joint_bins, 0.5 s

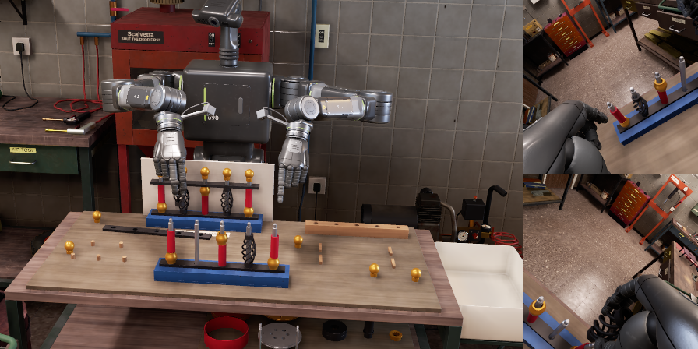R joints 99 13 -86 56 73 -65 37, 674 -41 1136, 4 6 -100, 98 17 5, 28, tips 15 22 124, 23 65 126, 6 65 126, -10 43 56, -22 42 51. L joints 97 50 -87 99 70 -68 56, 554 206 1093, 0 -14 -99, -100 0 0, 71, tips 15 13 123, 15 -104 124, 6 -43 75, -10 -40 66, -21 -39 59. Torso joints 343. Base. Camera 2193 250 1755, -93 -6 -35, -7 100 3

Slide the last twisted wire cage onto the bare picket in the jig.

123 112 129 107 125 133 124 35 128 128 128 128 128 128 128 128 128 128 128 128 128 128 128 128 128 128 128 128 128 128 189 128 128 128 128 128 128 128 128 128 128 128 128 128 128 128 128 128 128 128
